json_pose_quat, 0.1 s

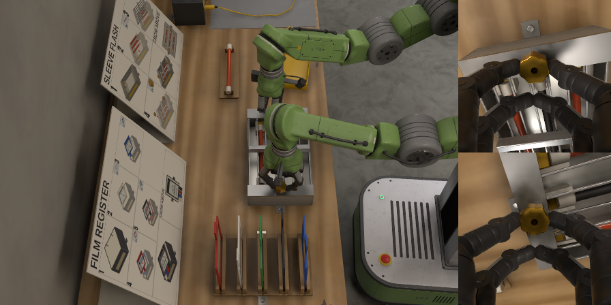R 573 -9 79, -1 0 -100, 16 99 0, 22, tips 19 -19 146, 18 19 147, -18 6 142, -18 -6 142. L 532 223 79, 0 0 -100, 99 -14 0, 22, tips 19 18 147, 18 -20 146, -18 -7 142, -18 5 142. Base. Camera 540 963 1349, 9 -54 -84, -99 -9 -4
{"right": {"position": [0.573, -0.009, 0.079], "rotation": [0.003, -0.078, -0.997, 0.000], "gripper": 0.022, "thumb": [0.019, -0.019, 0.146], "index": [0.018, 0.019, 0.147], "middle": [-0.018, 0.006, 0.142], "ring": [-0.018, -0.006, 0.142]}, "left": {"position": [0.532, 0.223, 0.079], "rotation": [0.001, -0.754, -0.657, 0.001], "gripper": 0.022, "thumb": [0.019, 0.018, 0.147], "index": [0.018, -0.020, 0.146], "middle": [-0.018, -0.007, 0.142], "ring": [-0.018, 0.005, 0.142]}, "base": [0.000, 0.000, 0.000]}

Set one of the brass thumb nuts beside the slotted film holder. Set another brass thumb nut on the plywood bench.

{"right": {"position": [0.571, -0.001, 0.079], "rotation": [-0.001, 0.160, -0.987, -0.001], "gripper": 0.007, "thumb": [0.019, -0.006, 0.141], "index": [0.018, -0.001, 0.139], "middle": [-0.018, 0.000, 0.139], "ring": [-0.018, 0.000, 0.139]}, "left": {"position": [0.539, 0.225, 0.079], "rotation": [0.000, -0.581, -0.814, -0.001], "gripper": 0.007, "thumb": [0.019, 0.003, 0.141], "index": [0.018, 0.001, 0.138], "middle": [-0.018, 0.000, 0.139], "ring": [-0.018, -0.002, 0.138]}}
